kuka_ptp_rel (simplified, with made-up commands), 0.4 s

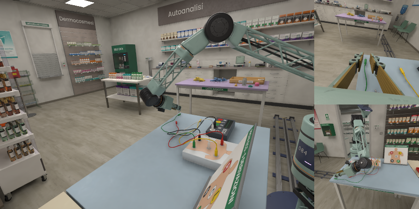R joints 7 59 78 -52 86 -37, 784 -358 73, -50 -72 -47, -82 57 0, 28. Torso joints 89. Camera 849 729 451, 7 -95 -30, -100 -5 -6

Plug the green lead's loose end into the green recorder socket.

PTP_REL {A1 0.41, A2 0.37, A3 2.84, A4 -2.35, A5 -2.84, A6 1.87}
